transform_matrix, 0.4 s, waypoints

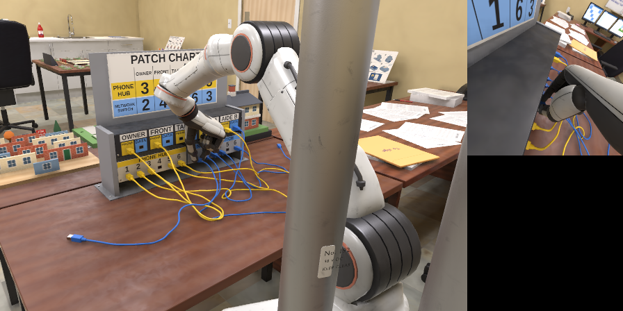R 800 101 79, 22 9 -97, 36 -93 -1, 0, tips 21 52 177, 22 82 178, 9 65 89, -15 62 79, -32 59 72. Base. Camera -304 305 508, 90 -26 -36, -27 -96 2
matrix: 0.905 0.363 0.222 0.800 0.351 -0.932 0.093 0.101 0.240 -0.007 -0.971 0.079; gripper: 0.000; thumb: 0.021 0.052 0.177; index: 0.022 0.082 0.178; middle: 0.009 0.065 0.089; ring: -0.015 0.062 0.079; little: -0.032 0.059 0.072
base: 0.000 0.000 0.000

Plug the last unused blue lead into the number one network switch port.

matrix: 0.911 0.325 0.256 0.805 0.310 -0.946 0.097 0.103 0.274 -0.009 -0.962 0.078; thumb: 0.024 0.073 0.169; index: 0.026 0.061 0.170; middle: 0.009 0.065 0.088; little: -0.031 0.059 0.072
